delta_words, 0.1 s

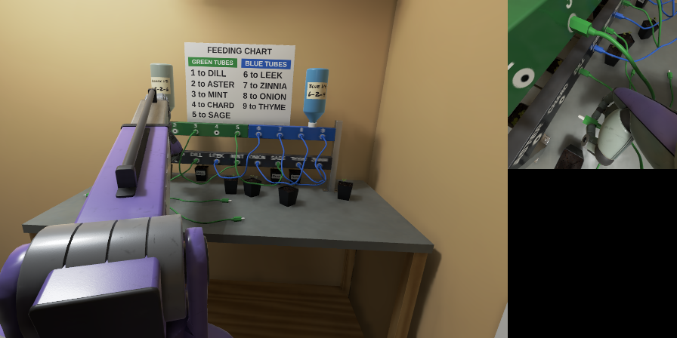R -334 265 1001, -53 77 35, 83 56 1, 0, tips 19 36 105, 19 58 103, 7 32 74, -8 28 70, -16 29 62. Base. Camera 402, 1 28 96, 100 -3 0

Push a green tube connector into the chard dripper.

R right 8 down 22 away 27 cw 2 tipleft 1t501516488i504484489m500500500r500500498l501500502
